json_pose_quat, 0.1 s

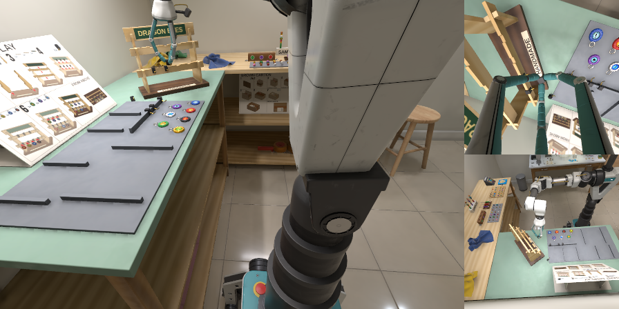R 469 -646 972, 18 -14 -97, 24 97 -9, 13, tips 0 -13 199, 10 6 199, -12 7 199. Base. Camera 118 256 1143, 10 -81 -58, -99 -9 -5
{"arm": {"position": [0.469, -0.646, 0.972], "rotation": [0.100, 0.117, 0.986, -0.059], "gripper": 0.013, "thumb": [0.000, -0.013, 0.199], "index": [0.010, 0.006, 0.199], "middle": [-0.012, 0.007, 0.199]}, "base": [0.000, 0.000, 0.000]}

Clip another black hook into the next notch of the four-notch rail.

{"arm": {"position": [0.464, -0.720, 0.968], "rotation": [0.090, 0.215, 0.970, -0.071], "gripper": 0.000, "thumb": [0.000, -0.008, 0.198], "index": [0.009, 0.005, 0.198], "middle": [-0.009, 0.003, 0.197]}}
